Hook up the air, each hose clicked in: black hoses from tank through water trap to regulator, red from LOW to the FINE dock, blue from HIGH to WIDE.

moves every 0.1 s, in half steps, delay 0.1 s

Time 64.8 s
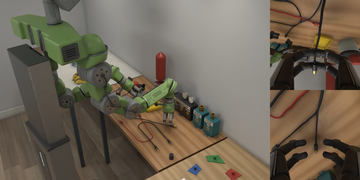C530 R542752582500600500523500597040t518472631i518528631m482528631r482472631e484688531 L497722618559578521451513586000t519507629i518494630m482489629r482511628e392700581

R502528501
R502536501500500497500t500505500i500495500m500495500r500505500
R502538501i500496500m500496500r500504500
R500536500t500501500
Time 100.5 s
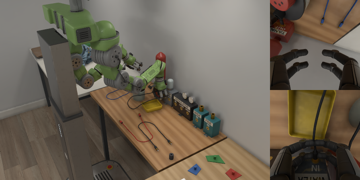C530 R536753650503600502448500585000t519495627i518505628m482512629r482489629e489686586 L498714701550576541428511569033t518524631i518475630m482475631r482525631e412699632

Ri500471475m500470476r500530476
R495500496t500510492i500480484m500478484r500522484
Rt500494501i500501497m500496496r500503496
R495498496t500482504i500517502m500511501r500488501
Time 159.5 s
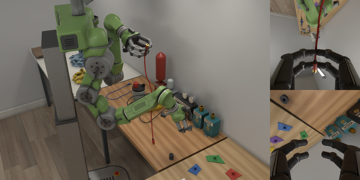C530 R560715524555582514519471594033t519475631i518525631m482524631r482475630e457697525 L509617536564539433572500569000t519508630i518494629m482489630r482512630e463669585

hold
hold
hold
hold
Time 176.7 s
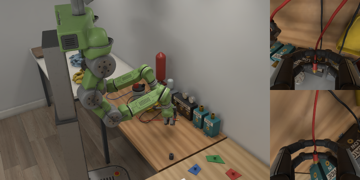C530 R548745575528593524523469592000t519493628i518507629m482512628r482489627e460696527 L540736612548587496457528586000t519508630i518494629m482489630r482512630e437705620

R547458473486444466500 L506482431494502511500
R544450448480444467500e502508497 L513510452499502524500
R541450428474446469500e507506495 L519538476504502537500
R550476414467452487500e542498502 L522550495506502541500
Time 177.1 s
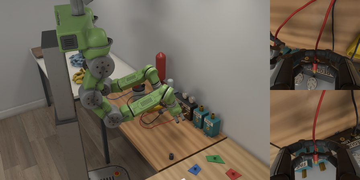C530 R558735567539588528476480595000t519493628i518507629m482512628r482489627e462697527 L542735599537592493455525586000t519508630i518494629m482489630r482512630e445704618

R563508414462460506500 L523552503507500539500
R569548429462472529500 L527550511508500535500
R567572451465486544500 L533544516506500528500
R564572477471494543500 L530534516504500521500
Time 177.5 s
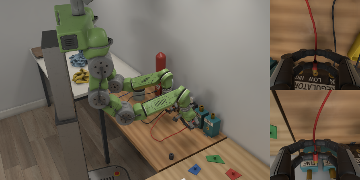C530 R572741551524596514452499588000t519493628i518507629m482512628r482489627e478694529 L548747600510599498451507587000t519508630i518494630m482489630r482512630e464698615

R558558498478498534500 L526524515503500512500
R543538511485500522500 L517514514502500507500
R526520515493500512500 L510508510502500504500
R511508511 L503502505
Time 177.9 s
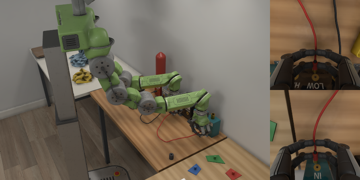C530 R583752549501600501450500587000t519493628i518507629m482512628r482489627e505684534 L553752604500600500450500587000t519508630i518494630m482489630r482512630e475693614

L499498502500500500500
R496500502 L497498500
hold
hold
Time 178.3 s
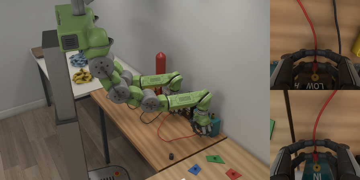C530 R584753550500600500450500587000t519493628i518507629m482512628r482489627e509682535 L553752604500600500450500587000t519508630i518494630m482489630r482512630e477692614

hold
R498498503
hold
R496496502
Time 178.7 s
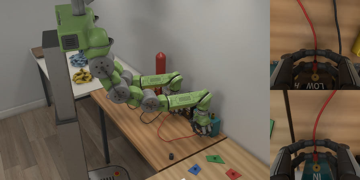C530 R584753551500600500450500587000t519493628i518507629m482512628r482489627e508682536 L554753604500600500450500587000t519508630i518494630m482489630r482512630e477692614

hold
hold
hold
L505500507
L513500513500500497500
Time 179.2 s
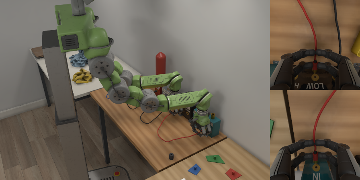C530 R584753551500600500450500587000t519493628i518507629m482512628r482489627e508682536 L553752604500600500450500587000t519508630i518494630m482489630r482512630e477692614

L513498513
L510498510
L511496509
L511496509
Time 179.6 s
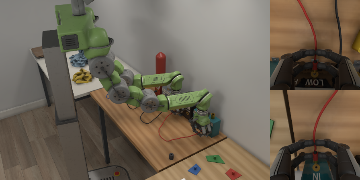C530 R584753551500600500450500587000t519493628i518507629m482512628r482489627e508682536 L556753606501600500450500587000t519508630i518494630m482489630r482512630e479690615

L514494508
L517492511
L520492513
L526492515501500498500
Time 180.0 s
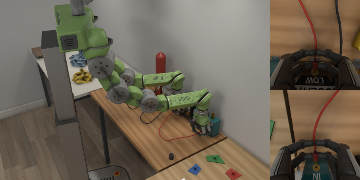C530 R583753550500600500450500587000t519493628i518507629m482512628r482489627e508682536 L558752607500600500450500587000t519508630i518494630m482489630r482512630e481689615

L529490518
L528490517
L526490515
hold
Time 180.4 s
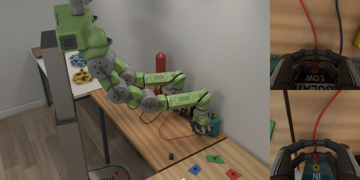C530 R583753550500600500450500587000t519493628i518507629m482512628r482489627e509681536 L559752607500600500450500587000t519508630i518494630m482490630r482512630e483687615

hold
L517492511
L508494506
L499498502
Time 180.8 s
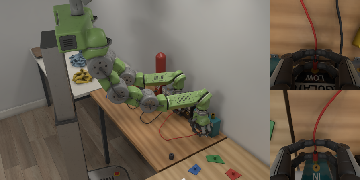C530 R583753550500600500450500587000t519493628i518507629m482512628r482489627e509681536 L559752608500600500450500587000t519508630i518494630m482490630r482512630e483687615

L492500497
hold
L494500498
hold
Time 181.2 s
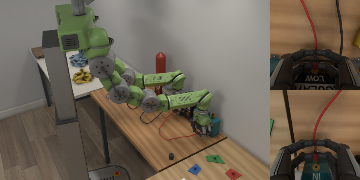C530 R584753551500600500450500587000t519493628i518507629m482512628r482489627e509682536 L559752607501600501450500587000t519508630i518494630m482490630r482512630e481689615

hold
Lr500466472
Li500529473m500533472r500466473
Lt499487488i500520482m500525481r500475482
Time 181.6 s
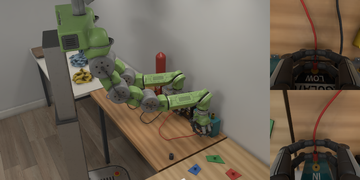C530 R584753551500600500450500587000t519493628i518507629m482512628r482489627e508682536 L559752607501600501450500587000t519508630i518494630m482490630r482512630e481689615

L496500499t499503497i500500496m500504495r500495495
L496498499t500515501i500484500m500488500r500511500
Lt500517503i500480502m500485501r500513501
Lt500513503i500481503m500485501r500514501
Lt500504500i500492501m500493500r500506501
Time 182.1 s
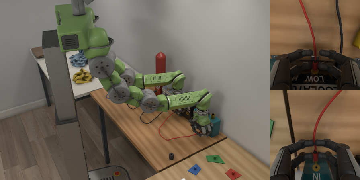C530 R584753551500600500450500587000t519493628i518507629m482512628r482489627e508682536 L558752607501600500450500587022t518521631i518483629m482481630r482519630e481689615

L497498500m500499500
Li500501500r500499500
R499498502t500517487i500472475
R503498505500502500500
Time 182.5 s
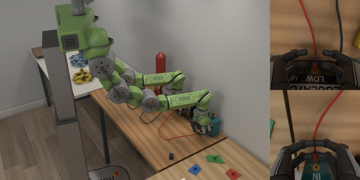C530 R584753551500600500450500587000t519495627i518505628m482512628r482489627e508682536 L558752607501600501450500587034t518525631i518475630m482475630r482525630e481689615

R508498509500502497500
R511498511500502497500t499517488
R511498509
R511496509
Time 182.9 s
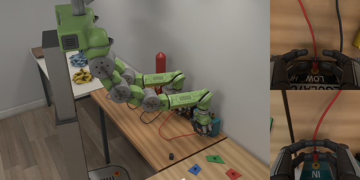C530 R586753552501600500451500587000t519495627i518505628m482512628r482489627e510681537 L558752607501600501450500587033t518525631i518476630m482475630r482525630e481689615

R509494507m500470476
R513492510
R517492511
R520490513
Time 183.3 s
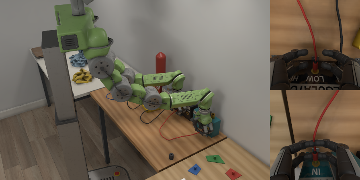C530 R587753553500600500452500587000t518495627i518505628m482511628r482489627e512679537 L558752607501600501450500587033t518525631i518476630m482475630r482525630e481689615

R524490514
R528488517
R531486519
R526486515
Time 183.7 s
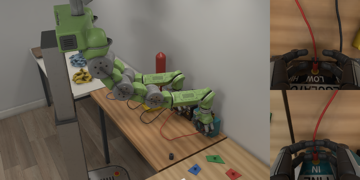C530 R589753554500600500451500587000t518495627i518505628m482512628r482489627e515676538 L558752607501600501450500587033t518525631i518476630m482475630r482525630e481689615

hold
hold
R515490510
R506492505
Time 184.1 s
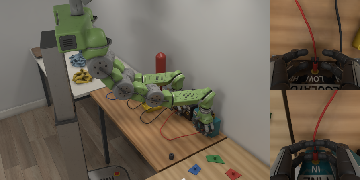C530 R589753554500600500451500587000t518495627i518505628m482512628r482489627e516676538 L558752607501600501450500587033t518525631i518476630m482475630r482525630e481689615

R499496502
R491498498
R491498498
hold
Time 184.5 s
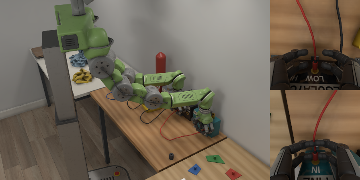C530 R589753554502600500452500588000t518495627i518505628m482511628r482489627e513678538 L559752607501600500450500587033t518525631i518476630m482475630r482525630e481689615

hold
hold
hold
R491498498
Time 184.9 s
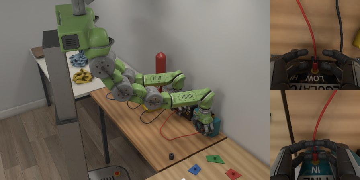C530 R589753554501600500452500588000t518495627i518505628m482511628r482489627e513678538 L559752607501600501450500587033t518525631i518476630m482475630r482525630e481689615

R490498497
hold
hold
R491500495t501514489i500475479m500473479r500527481
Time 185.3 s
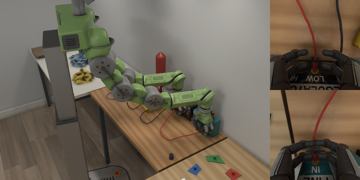C530 R589753554501600500452500588000t518495627i518505628m482511628r482489628e512679537 L559752607501600500450500587033t518525631i518476630m482475630r482525630e481689615

R492500497t500502497i500490492m500487491r500513492
Rt500487503i500511501m500506500r500494501
R491498498t500481505i500520503m500513502r500487503
Rt501480505i500523504m500514502r500486503
Rt500490502i500515502
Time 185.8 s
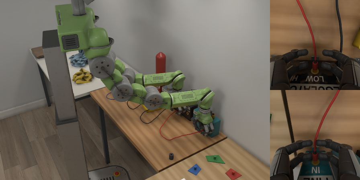C530 R588753554501600500452500588013t518483630i518513629m482516629r482484629e512679537 L558752607501600500450500587033t518525631i518476630m482475630r482525630e481689615

Rt500498500i500505501m500503501r500496501
Rt500502499i500499500r500500499
Rr500501500
R497496500 L497496500
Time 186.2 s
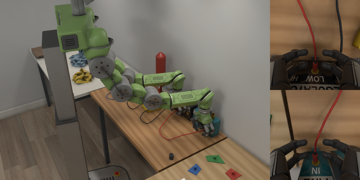C530 R588753553501600500452500587035t518475631i518526631m482525631r482475631e512679537 L558752607501600501450500587033t518525631i518476630m482475630r482525630e481689615

R494482498 L494480501
R490464497501500498500 L490464500501500496500
R481444495503500492500 L481446508501498486500
R467430494506500487500 L471432520501496473500
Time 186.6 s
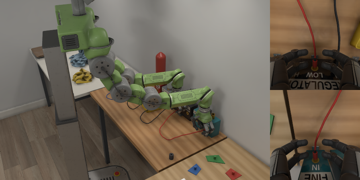C530 R587750553501600501452500587033t519476631i518525631m482525631r482475631e511679537 L558749607502600501450500587033t518525631i518476630m482475630r482525630e479690615

R446420491510500477500 L459430539501492457500
R430412488515500468500 L450430557499488446500
R420408488516500470500e387538472 L444426568499486446500
R417408488514498473500e401526477 L444422571498484450500
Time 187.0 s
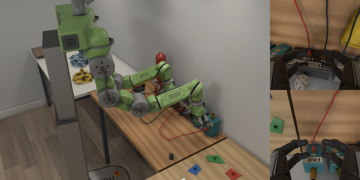C530 R578733551518598508452502588033t519476631i518525631m482525631r482475631e492687532 L551734614531595502448515584033t518525631i518476630m482475630r482525630e459700618

R423412488510498477500 L453432562495486458500
R430416488511500480500 L463444553496488466500
R439426490509500482500 L473458540497492475500
R448438492508500486500 L479470527498494483500
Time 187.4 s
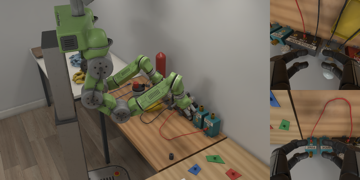C530 R562714549536592517452503588033t519476631i518525631m482525631r482475631e471690527 L541719628559581505447534578033t518525631i518476630m482475630r482525630e437705621

R459454493505500491500 L487484513499496492500
R472470496502498494500
R486484499502498497500
hold
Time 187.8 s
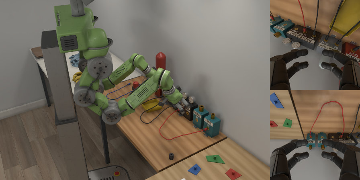C530 R553703547544587521452503588033t519476631i518525631m482525631r482475631e462690526 L539715631565576506448538576033t518525631i518476630m482475630r482525630e432705621

hold
hold
hold
hold
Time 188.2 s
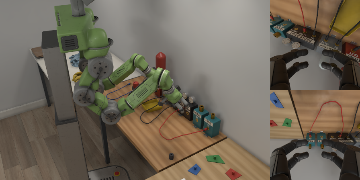C530 R553702547544587522451503587033t519476631i518525631m482525631r482475631e461690526 L539715631564576506448538576033t518525631i518476630m482475630r482525630e432705621

R497500498
R497500498
hold
hold
B500500503
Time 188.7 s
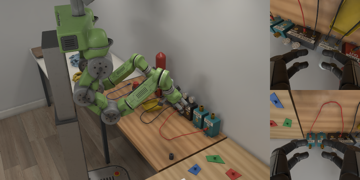C530 R553703547544587522451503587033t519476631i518525631m482525631r482475631e461690526 L539715631564576506448538576033t518525631i518476630m482475630r482525630e432705621

B500501510
B500502522
B500504534
B501505545
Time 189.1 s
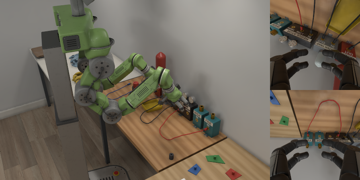C530 R553703553543587524448503585033t519476631i518525631m482525631r482475631e462690527 L536715636564576509444538574033t518525631i518476630m482475630r482525630e430705621

B501506554
B501507562
B500508569
B500508574
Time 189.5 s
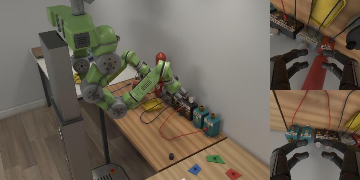C530 R554703578538587531434503575033t519476631i518525631m482525631r482475631e468690536 L522715657562576519433538563033t518525631i518476630m482475630r482525630e421705624

B500508577
B501508578
B501508578
B500508576
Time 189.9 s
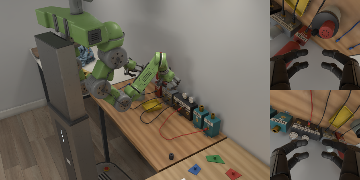C530 R546702611530587539418503558033t519476631i518525631m482525631r482475631e473690550 L498715681556576533420538546033t518525631i518476630m482475630r482525630e407705625

B500508571
L498498499501500498500 B500507565
B501506558
B501505549
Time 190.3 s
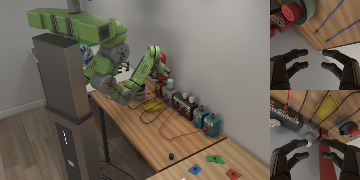C530 R534703639522587544408503540033t519476631i518525631m482525631r482475631e474690565 L472715697548576544412539529033t518525631i518476630m482475630r482525630e394705624

B500504539
B500503527
B500502516
hold
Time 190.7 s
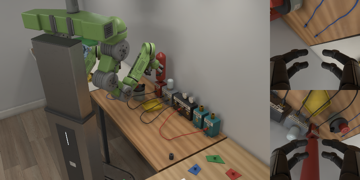C530 R525703652517587546405503530033t519476631i518525631m482525631r482475631e474690573 L457715703543576549410539519033t518525631i518476630m482475630r482525630e387705621

hold
hold
hold
hold
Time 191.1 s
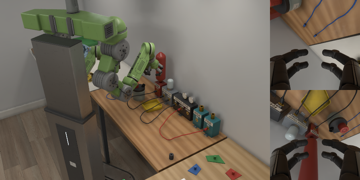C530 R525703652517587546404503529033t519476631i518525631m482525631r482475631e474690573 L457715703543576549410539519033t518525631i518476630m482475630r482525630e387705621

hold
R496514502503504502500t500498500i500502500m500502500r500498500 L488498506503504505500
R492534507505510507500t500497500i500503500m500503500r500497500 L477500513508510509500
R484552520508514512500 L465500521513516516500
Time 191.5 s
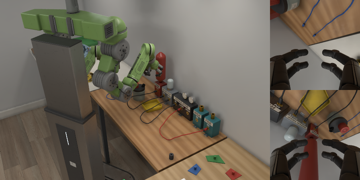C530 R525705653516587547405501531035t519475631i518526631m482525631r482474631e473690573 L455715704542576550409536522033t518525631i518476630m482475630r482525630e387705621

R473560537510518516500 L456500529518520522500
R458552563515522522500 L451500536520524529500
R444536583520522526500 L450502534522526530500
R436518597522520527500 L456502529520524529500
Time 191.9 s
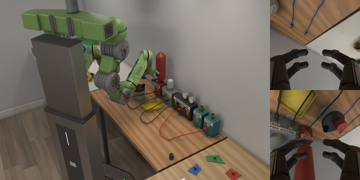C530 R518716663511585552412485544039t519473631i518528631m482527631r482472631e472694571 L446715711537576553410516540033t518525631i518476630m482475630r482525630e387705621

R433506600520518529500 L464500523517520526500
R433512600513518528500 L475498516512514520500
R436526597500518526500 L483500509509510515500
R442550589480516522500 L491500505
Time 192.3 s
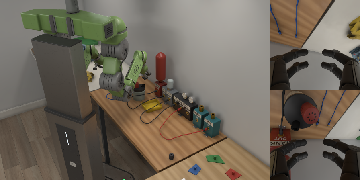C530 R504720685503580559424463553039t519473631i518528631m482528631r482472631e474694578 L439716716531576557415496553033t518525631i518476630m482475630r482525630e387705621

R450570580461514517500
R461584566449514510500
R469588549442512505500
R477580525446508503500
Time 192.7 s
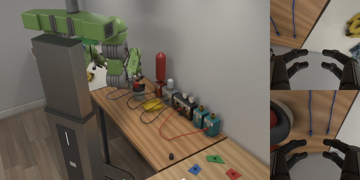C530 R494737700499595532434475571039t519473631i518528631m482528631r482472631e478688602 L438716717531576557416493554033t518525631i518476630m482475630r482525630e387705621

R485568506456506501500
R493550489468504498500
R499532482481502498500
R501516486490500500500
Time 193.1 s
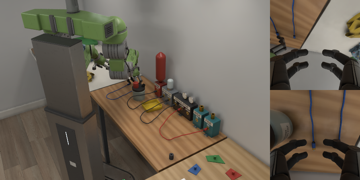C530 R491751701500600502438498578039t519473631i518528631m482528631r482472631e479679623 L438716717531576557416493554033t518525631i518476630m482475630r482525630e386705621

R501504493497500500500
hold
hold
hold
R501498498
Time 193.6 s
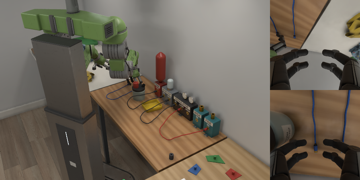C530 R491752700500600500438500578039t519473631i518528631m482528631r482472631e479678624 L438716716531576557416494554033t518525631i518476630m482475630r482525630e386705621

L501498496
R503498500
hold
hold
hold
